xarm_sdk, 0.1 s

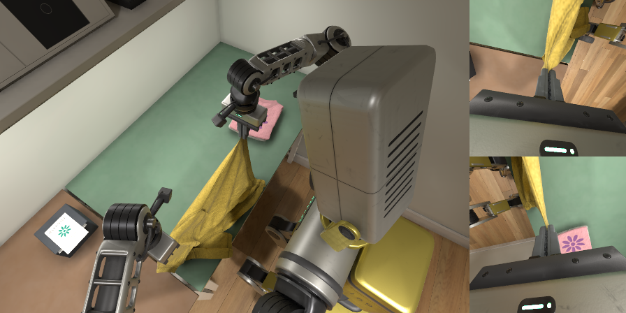R 365 -117 1028, 0 0 -100, 100 4 0, 2. L 348 249 998, 0 0 -100, -100 -4 0, 2. Base. Camera 137 228 1595, 31 -41 -86, -81 -58 -2
right.set_servo_cartesian([365.1, -117.3, 1028.2, 179.9, 0.1, 92.3])
right.set_gripper_position(18)
left.set_servo_cartesian([348.3, 248.7, 998.1, -179.8, 0.1, -87.7])
left.set_gripper_position(18)
base.move(0.0, 0.0, 0.0)

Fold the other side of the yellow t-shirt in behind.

right.set_servo_cartesian([356.3, -122.6, 1048.2, 180.0, 0.2, 92.3])
right.set_gripper_position(3)
left.set_servo_cartesian([340.0, 244.2, 1015.1, -179.9, 0.2, -87.7])
left.set_gripper_position(20)
base.move(0.1, 0.0, 0.0)
